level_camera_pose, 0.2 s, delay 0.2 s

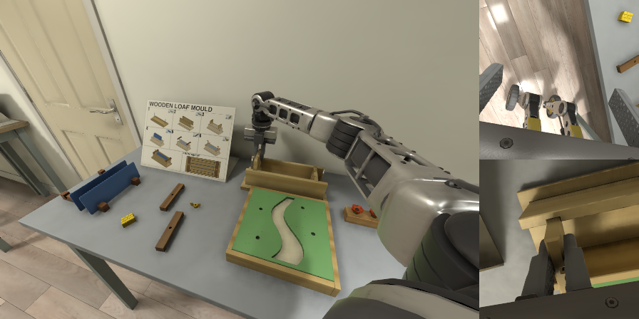R 76 359 571, 0 100 0, 96 0 -30, 11. L -440 169 44, 2 94 35, 71 -26 65, 110. Base. Head -34 33. Camera 1318, 0 55 84, 100 0 0
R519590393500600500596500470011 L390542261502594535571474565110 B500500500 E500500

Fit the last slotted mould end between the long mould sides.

R519599393500600500596500471000 E499500
